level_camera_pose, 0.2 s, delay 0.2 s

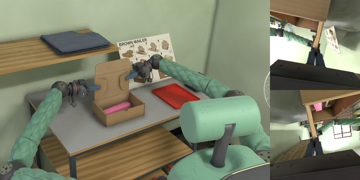R -6 797 1589, -81 26 -53, 55 3 -83, 6. L -157 813 1494, 84 16 51, -52 -3 86, 6. Base. Camera 972, 2 48 88, 100 -5 0
R499699647419526447555503417006 L461703623584516551448497586006 B500500500

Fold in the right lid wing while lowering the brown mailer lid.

R501700643416526453553525419000 L464704620582516555450475583000
